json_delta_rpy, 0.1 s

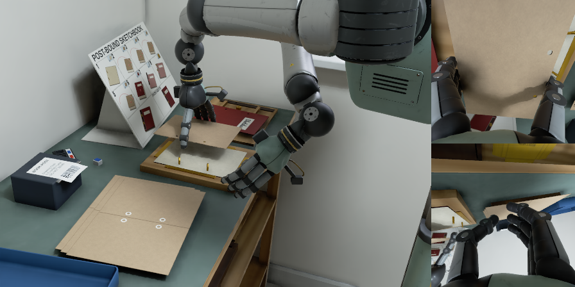R 337 108 79, 59 42 -69, -45 88 16, 14, tips 0 -17 145, 23 15 147, 0 15 147, -23 15 147. L 565 -81 68, -9 -4 -99, -19 98 -2, 126, tips 0 84 139, 23 -82 142, 0 -82 142, -23 -83 142. Base. Camera -74 935 654, 44 -77 -46, -86 -51 5

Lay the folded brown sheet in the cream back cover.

{}
